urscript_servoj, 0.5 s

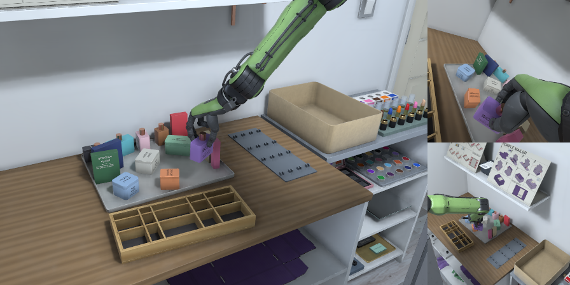R joints -48 67 87 -32 109, 249 -610 149, 3 -6 -100, 59 -80 7, 33, tips 16 25 125, 21 73 126, 4 72 126, -10 40 66. Torso joints 924. Base. Camera 626 266 662, -37 -79 -48, -91 41 2
servoj([-0.8405, 1.1773, 1.5229, -0.5618, 1.9001])
rq_move(169)
set_thumb([0.016, 0.025, 0.125])
set_index([0.021, 0.073, 0.126])
set_middle([0.004, 0.072, 0.126])
set_ring([-0.010, 0.040, 0.066])
set_torso([0.924])
set_base([0.000, 0.000, 0.0000])

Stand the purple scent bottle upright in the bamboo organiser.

servoj([-0.5964, 0.8255, 1.7678, -1.2037, 1.8887])
rq_move(209)
set_thumb([0.015, 0.030, 0.124])
set_index([0.021, 0.070, 0.125])
set_middle([0.004, 0.068, 0.125])
set_base([0.000, 0.000, -0.0003])
